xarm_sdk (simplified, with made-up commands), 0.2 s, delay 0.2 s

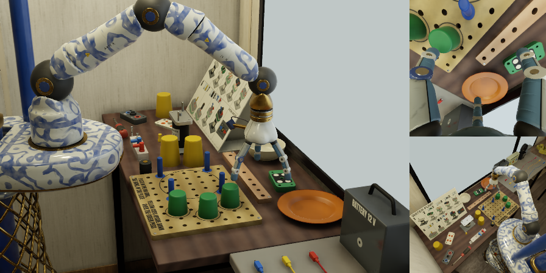R 618 -28 105, 1 1 -100, 85 53 2, 142, tips 0 -82 146, 71 41 146, -71 41 146. Base. Camera 520 -1471 799, -3 92 -38, 100 4 0
arm.set_servo_cartesian([617.8, -28.0, 105.2, 179.0, -0.1, 122.2])
arm.set_gripper_position(850)
arm.move_thumb(0.0, -82.0, 146.5)
arm.move_index(70.9, 41.3, 146.1)
arm.move_middle(-71.4, 41.0, 146.2)
base.move(0.0, 0.0, 0.0)

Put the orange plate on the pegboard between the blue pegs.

arm.set_servo_cartesian([652.5, -37.6, 101.8, 179.1, -0.2, 121.5])
arm.set_gripper_position(849)
arm.move_thumb(0.0, -82.4, 146.6)
arm.move_index(70.8, 41.3, 146.2)
arm.move_middle(-71.2, 41.0, 146.3)
base.move(0.1, -0.1, 0.0)
